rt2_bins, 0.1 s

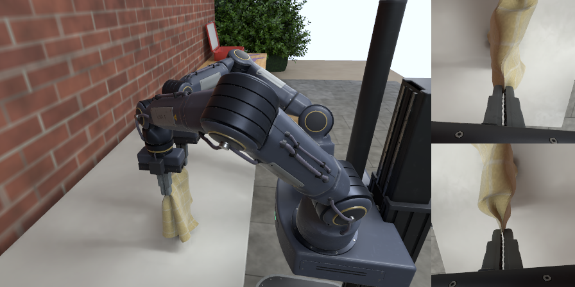R 477 0 1002, -1 5 -100, 100 -1 -1, 2. L 477 153 1002, -1 0 -100, -100 0 1, 3. Base. Camera 214 729 1457, 19 -87 -46, -98 -19 -3

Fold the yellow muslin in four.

0 128 128 128 128 128 128 247 128 128 128 128 128 128 247 128 128 128
